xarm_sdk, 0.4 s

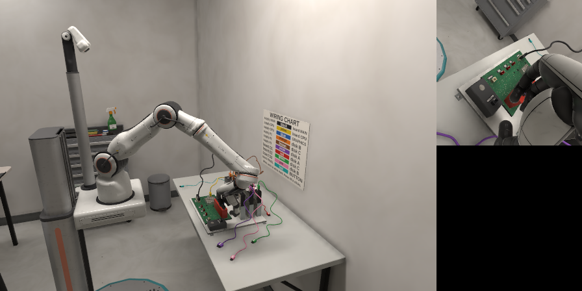R 565 -162 120, 11 9 -99, -29 96 5, 22, tips 24 37 154, 24 96 157, 9 62 105, -14 57 94, -31 55 85. Base. Camera 121 -1241 814, 33 90 -29, 94 -35 -1
arm.set_servo_cartesian([565.3, -161.6, 119.6, 177.0, 7.7, -163.8])
arm.set_gripper_position(134)
arm.move_thumb(23.9, 36.5, 154.4)
arm.move_index(23.9, 96.4, 156.5)
arm.move_middle(9.2, 62.3, 104.9)
arm.move_ring(-13.9, 57.2, 93.6)
arm.move_little(-30.6, 55.2, 84.7)
base.move(0.0, 0.0, 0.0)

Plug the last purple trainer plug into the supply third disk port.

arm.set_servo_cartesian([539.7, -219.5, 83.3, 178.7, -12.0, -157.2])
arm.set_gripper_position(133)
arm.move_thumb(23.8, 36.6, 154.4)
arm.move_index(23.4, 96.1, 156.4)
arm.move_middle(9.2, 62.4, 105.0)
arm.move_ring(-13.9, 57.3, 93.5)
arm.move_little(-30.4, 55.1, 84.7)
